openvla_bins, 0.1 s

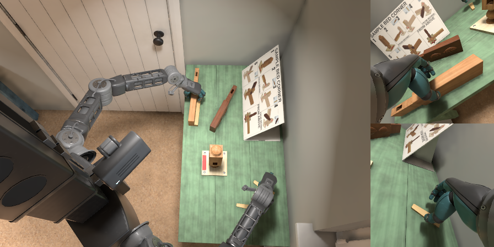R 378 291 1607, 5 36 93, 55 -79 28, 44, tips 15 17 124, 24 76 126, 6 77 125, -10 40 66. L 46 -140 1778, 4 37 93, -99 -10 8, 48, tips 15 -15 124, 24 -79 126, 6 -78 125, -10 -40 66. Base. Camera 2442, -4 -37 -93

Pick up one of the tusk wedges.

128 128 128 128 128 128 117 128 128 128 128 128 128 128 128 128 128 128 128 128 130 133 128 128 128 104 128 135 130 129 126 129 128 125 130 127 128 130 128 128 128
